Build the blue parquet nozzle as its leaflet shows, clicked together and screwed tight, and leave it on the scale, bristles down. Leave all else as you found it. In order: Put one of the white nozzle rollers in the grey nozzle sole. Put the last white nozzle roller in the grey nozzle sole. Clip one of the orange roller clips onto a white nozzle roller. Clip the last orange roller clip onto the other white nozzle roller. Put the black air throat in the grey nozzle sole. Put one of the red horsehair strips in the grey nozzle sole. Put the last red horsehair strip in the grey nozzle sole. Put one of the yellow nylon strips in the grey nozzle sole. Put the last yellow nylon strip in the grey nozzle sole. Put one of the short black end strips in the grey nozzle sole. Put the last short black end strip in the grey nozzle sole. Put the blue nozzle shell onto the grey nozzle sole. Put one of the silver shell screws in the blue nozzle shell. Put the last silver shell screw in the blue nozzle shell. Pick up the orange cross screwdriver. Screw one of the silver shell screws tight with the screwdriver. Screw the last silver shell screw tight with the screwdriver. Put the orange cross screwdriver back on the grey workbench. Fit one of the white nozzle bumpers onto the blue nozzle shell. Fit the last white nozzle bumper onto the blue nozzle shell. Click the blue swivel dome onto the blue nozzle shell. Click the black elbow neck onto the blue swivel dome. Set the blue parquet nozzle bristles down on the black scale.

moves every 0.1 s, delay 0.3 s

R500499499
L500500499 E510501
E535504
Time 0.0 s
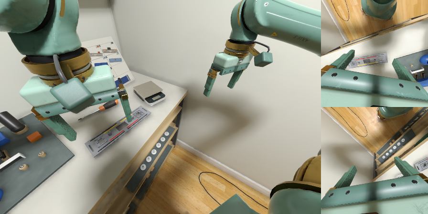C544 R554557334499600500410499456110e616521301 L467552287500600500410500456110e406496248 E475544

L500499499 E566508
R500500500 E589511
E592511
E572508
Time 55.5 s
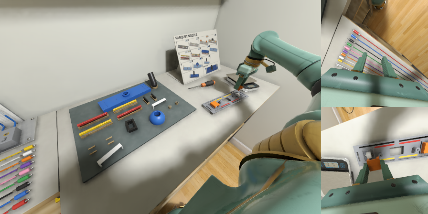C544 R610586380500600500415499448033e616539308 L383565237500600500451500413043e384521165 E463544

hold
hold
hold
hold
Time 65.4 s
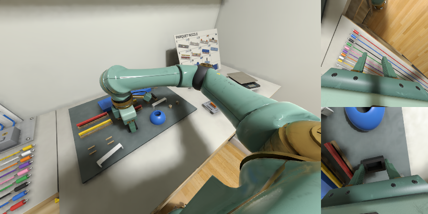C544 R468595319500600500549500413055e537547339 L383564237500600500451500413043e385520165 E463544

R501491500500501500500
R504481501500502500500
R515473505500506500500
R527471509500510500500
R541474515500513500500
R551480518500516500500
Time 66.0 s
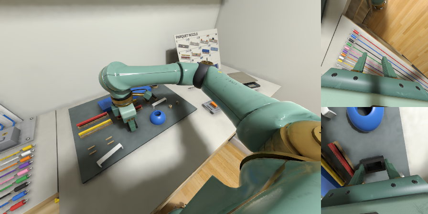C544 R469591319500600500548500412055e538544339 L383564237500600500451500413043e385520165 E463544

R556486520499518499500
R557490520499519499500
R557494520500520499500
R558496520500522499500
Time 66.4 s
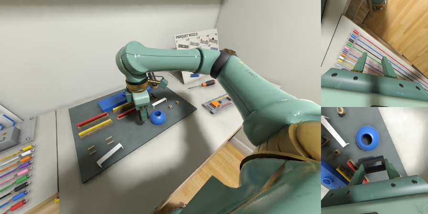C544 R487580326499600500528501404055e561535340 L383564237500600500451500413043e385520165 E463544

R558497520500522499500
R558498521500523499500
R558500521500523499500
R558500520500523499500
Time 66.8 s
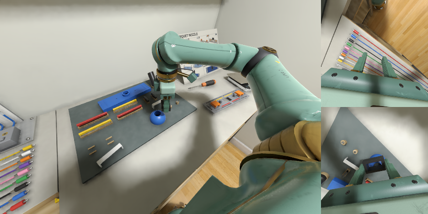C544 R510578335499600500498500400055e586534333 L383564237500600500451500413043e385520165 E463544

R558500520500523499500
R558500521500523499500
R558500521500523499500
R558500520500523499500
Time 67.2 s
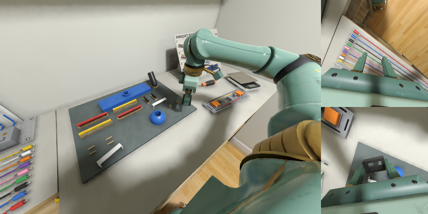C544 R531577343499600500470500405055e601536324 L383564237500600500451500413043e385520165 E463544

R558500520500522499500
R558501521500520499500
R558503521500519499500
R556505520501517499500
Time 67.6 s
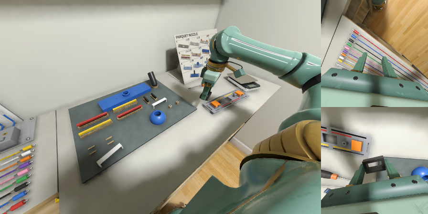C544 R558577354499600500437499422055e615538309 L383564237500600500451500413043e385520165 E463544

R550507517501514499500
R542510514500512499500e504504494
R530515510500509499500
R519517507501506499500
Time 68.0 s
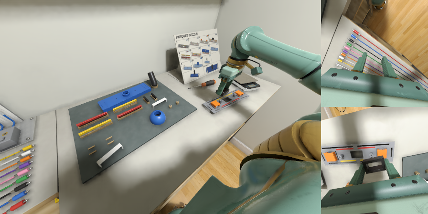C544 R581579363499600500419499441055e620538302 L383564237500600500451500413043e385520165 E463544

R509514503
R503508501
hold
hold
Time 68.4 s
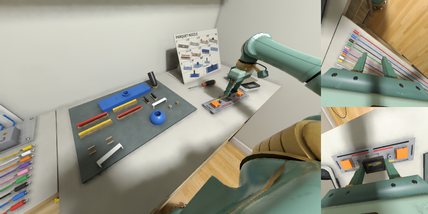C544 R592585367500600500413499451055e621540301 L383564237500600500451500413043e385520165 E463544

R500500499
hold
hold
hold
R500500500
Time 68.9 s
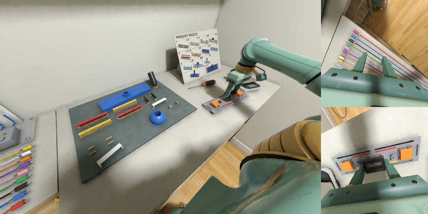C544 R592587367500600500413500451055e621540301 L383564237500600500451500413043e385520165 E463544

R499502500
R499504500500501501500
R500505499
R501506499500500500500
R501507499
R500507500
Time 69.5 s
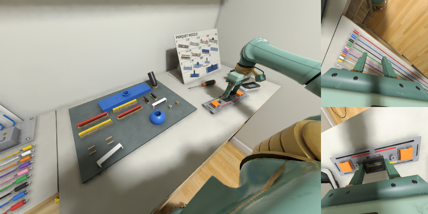C544 R592588367499600500412499452055e621540301 L383564237500600500451500413043e385520165 E463544

R500507500
R500507500
R500507499
R500506499
